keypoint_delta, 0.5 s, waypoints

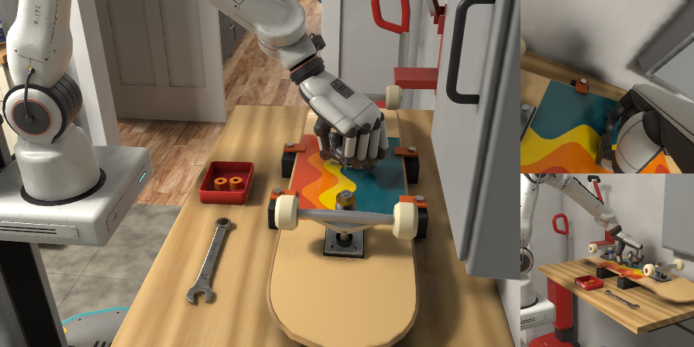R 148 519 910, 0 100 0, 84 0 -54, 2, tips 24 49 154, 26 82 156, 9 62 103, -14 57 91, -31 56 82. Base. Camera 573, -2 50 87, 100 4 0

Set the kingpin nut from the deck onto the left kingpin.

R501446505503499495495499501t501507498i501494499m500500492r500501494l500502494
